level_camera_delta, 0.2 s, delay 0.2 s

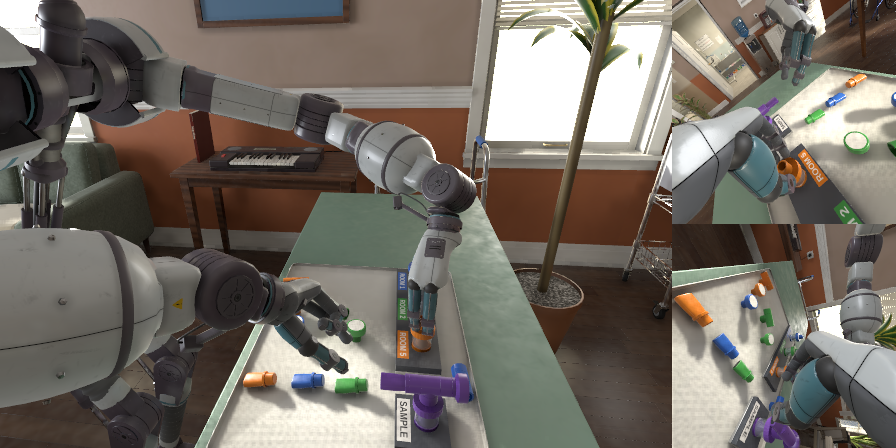R -5 444 480, 64 77 -10, 15 0 99, 24, tips 21 27 153, 22 89 155, 9 54 93. L 154 493 616, 0 100 0, 31 0 95, 30, tips 22 -33 153, 30 -83 154, 6 -83 155. Base. Camera 592, -1 43 90, 100 3 0

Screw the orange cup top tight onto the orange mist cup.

R500500500500500500501t500500500i500499500m500500500 L500500500500500500491t500496501i500505500m500507500 B500500500
